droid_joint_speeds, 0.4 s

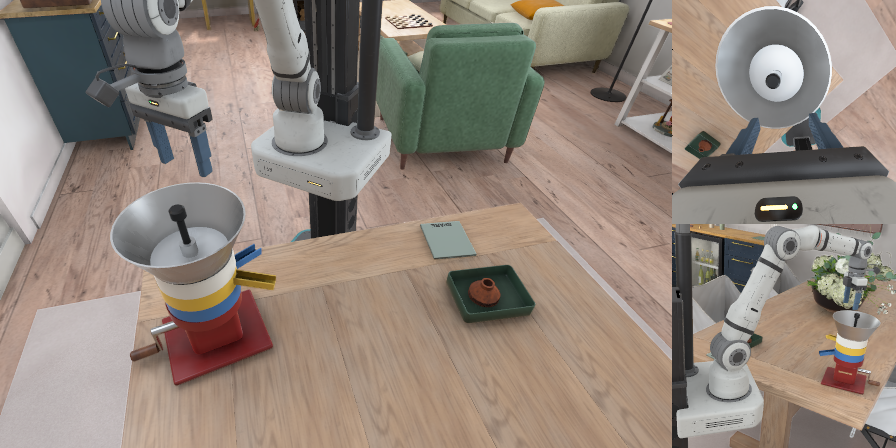R joints -14 20 80 0 80 14, 589 130 399, 0 0 -100, 0 -100 0, 70. Torso joints 485. Base. Camera 972 600 756, -67 -35 -66, -47 88 0

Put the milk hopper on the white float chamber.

done
